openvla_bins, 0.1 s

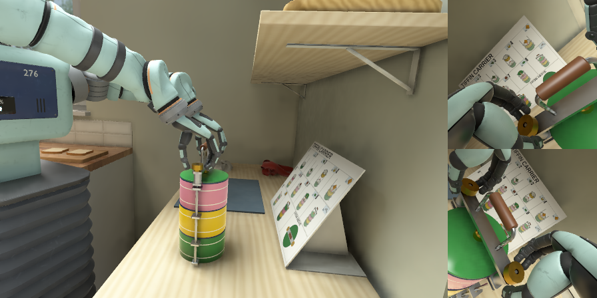R -59 36 559, -4 98 19, 98 0 22, 32, tips 12 17 104, 21 61 105, 6 61 105. L -39 10 702, -4 98 18, -100 -3 -9, 32, tips 13 -17 104, 20 -61 106, 5 -61 105. Base. Camera 1259, 4 -98 -19

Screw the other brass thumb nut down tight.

128 128 129 128 127 128 101 128 128 128 128 128 128 128 128 128 128 128 129 128 128 128 100 128 128 128 128 128 128 128 128 128 128 128 128
